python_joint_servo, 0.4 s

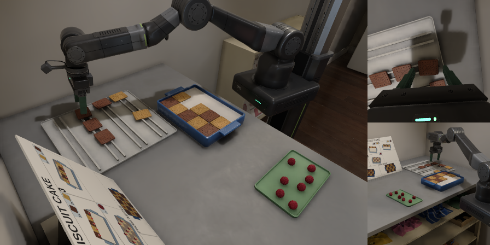R joints 7 77 18 1 77 -9, 842 -156 902, 14 0 -99, 3 -100 0, 72. Torso joints 487. Base. Camera 885 628 1419, -40 -66 -64, -87 49 4
arm.servo_j([0.120, 1.348, 0.318, 0.020, 1.336, -0.157])
arm.gripper.move(0.072)
torso.move(0.487)
base.move(0.000, 0.000, 0.000)

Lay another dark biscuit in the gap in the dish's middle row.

arm.servo_j([0.118, 1.364, 0.329, 0.020, 1.309, -0.154])
